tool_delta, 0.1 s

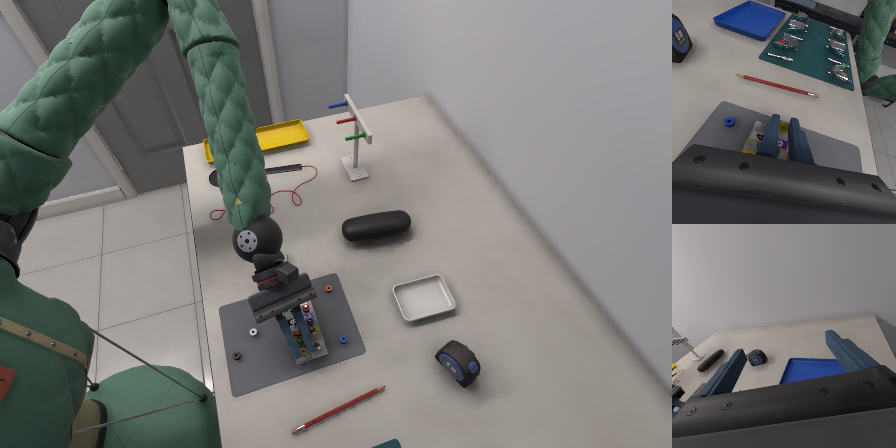R 137 475 -100, 73 15 67, 66 11 -74, 110. L -66 668 232, 38 53 -76, -89 0 -45, 13. Camera 710, -1 80 60, 100 1 0

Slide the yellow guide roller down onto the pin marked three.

R500500500500500500500 L504493491500500500487
